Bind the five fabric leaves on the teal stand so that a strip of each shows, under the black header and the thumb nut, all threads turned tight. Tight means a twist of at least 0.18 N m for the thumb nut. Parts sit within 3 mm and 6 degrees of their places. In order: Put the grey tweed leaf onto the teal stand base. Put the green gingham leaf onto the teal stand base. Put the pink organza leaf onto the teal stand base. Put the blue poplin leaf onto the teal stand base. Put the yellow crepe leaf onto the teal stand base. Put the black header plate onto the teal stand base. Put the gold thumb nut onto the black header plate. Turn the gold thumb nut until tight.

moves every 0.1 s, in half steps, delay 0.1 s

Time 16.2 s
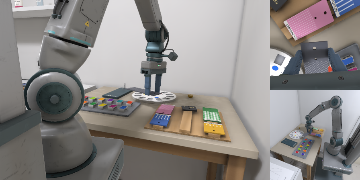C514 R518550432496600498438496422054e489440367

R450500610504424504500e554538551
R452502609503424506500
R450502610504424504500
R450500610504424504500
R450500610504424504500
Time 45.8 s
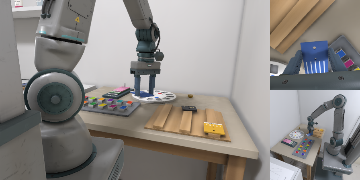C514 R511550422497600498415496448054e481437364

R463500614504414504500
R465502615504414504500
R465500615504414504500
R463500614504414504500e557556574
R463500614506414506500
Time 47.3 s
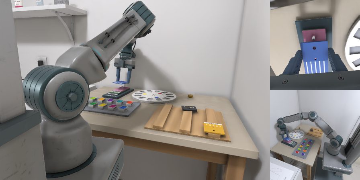C514 R485553502489599496591508459054e504481418

hold
hold
hold
R502502507
R506502514
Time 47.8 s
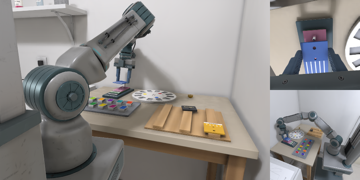C514 R485553502489599496591508459054e504481418

R508504518501498501500
R506504514
R503506506500500500500
R500506503
R500508500
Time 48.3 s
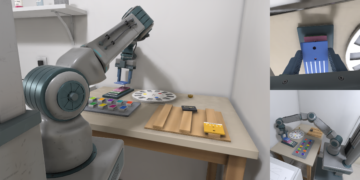C514 R486554505489599496591509459054e503484420

R500512500
R501516499
R501520501
R501522501503500491500
R500524500507500484500
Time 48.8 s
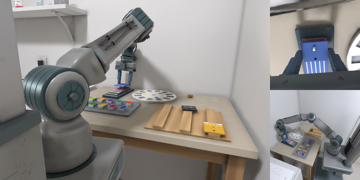C514 R486558505489599496591508459054e504485421

R500518500507500484500
R500510500503500491500
hold
R500500500501500499500
hold
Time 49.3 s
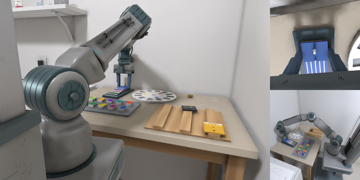C514 R486561505498600500591501459054e502483421

hold
hold
hold
R500500500500500500518
hold
hold
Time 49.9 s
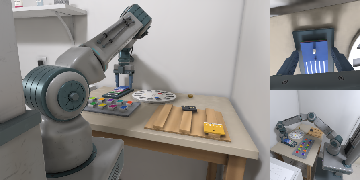C514 R486561505498600500591501459072e502482421

hold
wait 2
R500482500
R500462497
R507444484500510500500e505472477
R519440466500522500500
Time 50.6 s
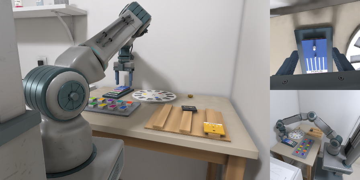C514 R486556505499600500591501459072e501481420

R537456438500538500500
R547482415500552500500
R554498402499562501500
R557500400499564501500e515442415
R557500400499564501500e508446416
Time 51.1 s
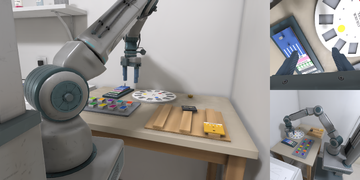C514 R497549486498600501566501425072e506466404

R557500400499564499500e499448419
R557500400499564499500
R556500398497562500500
R556500398499562501500
R557500400500562500500
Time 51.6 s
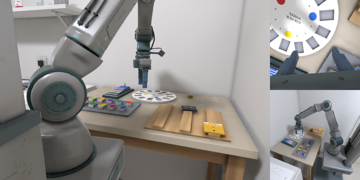C514 R513549459499600500514500401072e505452383

R557500400500564500500
R556500398499564499500
R554500400497564500500e473476450
R556500401500562500500e478482454
R557502400500562500500e476484458
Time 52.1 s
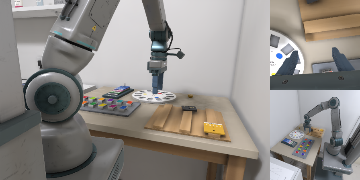C514 R528549433499600500457500410072e497443367

R557500400499564499500e475484465
R554500400497564500500e481488471
R557500400500562500500e485490472
R557502400500562500500e489494473
R557502400499564499500e495498476
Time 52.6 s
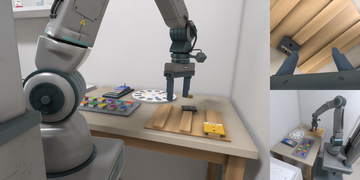C514 R543550407499600501415500448072e492440358

R554502400499564499500e502500477
R554504400499566499500
R553514407500572500500
R548524418500576500500
R535524440499562499500
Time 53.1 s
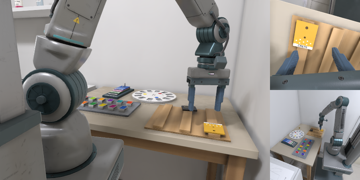C514 R558552382499600501400499507072e493440352

R520518461499540499500
R508510483499520499500
hold
hold
hold
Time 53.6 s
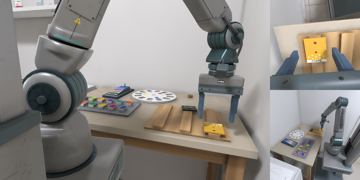C514 R562555375500600500406500534072e497441351

R499512501
R500526503
R499536501
R500534500500500500494
R500526500
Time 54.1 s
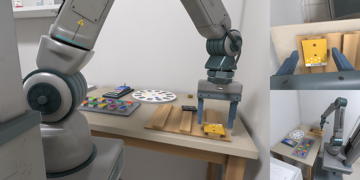C514 R561561375500600500406500533070e500443352

R501516501
R500508500
hold
hold
R500500500500500500479
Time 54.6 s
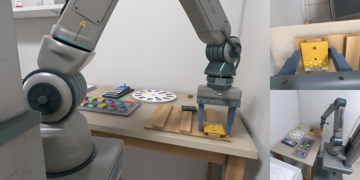C514 R561564375500600500406500533066e502444352

hold
hold
hold
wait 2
R500482500e490496490
R497462503500498500500
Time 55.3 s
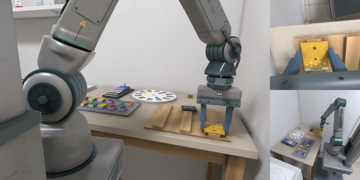C514 R561564375500600500406500533054e502444352

R492440512500492500500
R484432529500482500500
R470450554500464503500
R455476579500448503500
R447496593500440503500
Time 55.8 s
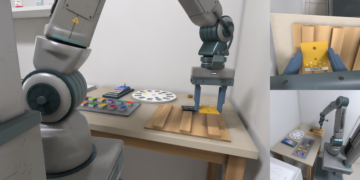C514 R557550383499600500401499515054e493440352

R441498596500436503500
R443500598500434503500
R444500599502434504500e510504518
R443502600502436504500e517508519
R443500598502436504500e519510524
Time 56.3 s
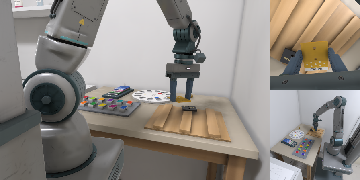C514 R541550409497600499410497457054e492440358

R442500599502434504500e521512531
R443500598503434503500e523514533
R443500598503436503500e529518536
R443500598503436503500
R444500599503436503500
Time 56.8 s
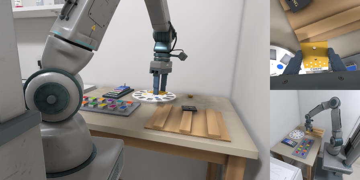C514 R526550434496600498449496414054e498443366

R444502599502436504500
R442500599503436506500
R442500599504434504500e533542559
R443500598506434503500
R443502598504436504500
